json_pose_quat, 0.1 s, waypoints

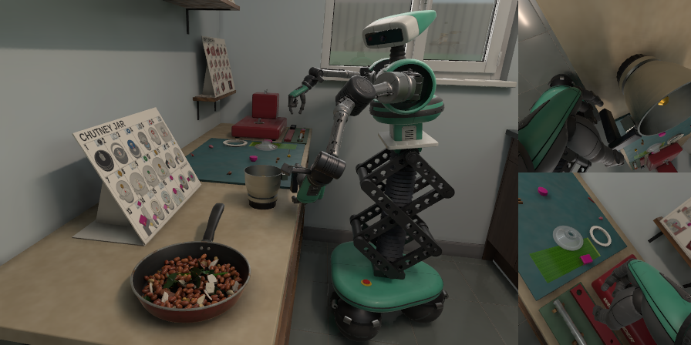R 470 -275 960, 0 1 -100, 91 42 0, 16, tips 15 25 124, 16 69 125, 6 43 74, -10 40 66, -22 39 60. L 407 560 871, 36 -93 -6, -3 -7 100, 60, tips 15 4 124, 15 -98 125, 7 -43 74, -10 -40 66, -21 -39 59. Base. Camera 357 1590 1244, 15 -94 -32, -99 -17 3
{"right": {"position": [0.470, -0.275, 0.960], "rotation": [0.003, -0.538, -0.843, -0.001], "gripper": 0.016, "thumb": [0.015, 0.025, 0.124], "index": [0.016, 0.069, 0.125], "middle": [0.006, 0.043, 0.074], "ring": [-0.010, 0.040, 0.066], "little": [-0.022, 0.039, 0.060]}, "left": {"position": [0.407, 0.560, 0.871], "rotation": [0.672, 0.717, 0.115, 0.145], "gripper": 0.060, "thumb": [0.015, 0.004, 0.124], "index": [0.015, -0.098, 0.125], "middle": [0.007, -0.043, 0.074], "ring": [-0.010, -0.040, 0.066], "little": [-0.021, -0.039, 0.059]}, "base": [0.000, 0.000, 0.000]}

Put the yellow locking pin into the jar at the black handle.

{"right": {"position": [0.470, -0.274, 0.960], "little": [-0.021, 0.039, 0.059]}, "left": {"position": [0.402, 0.573, 0.872], "rotation": [0.670, 0.719, 0.110, 0.151], "thumb": [0.015, 0.005, 0.124], "middle": [0.007, -0.044, 0.072], "ring": [-0.010, -0.041, 0.066], "little": [-0.022, -0.040, 0.059]}, "base": [0.000, 0.000, -0.001]}
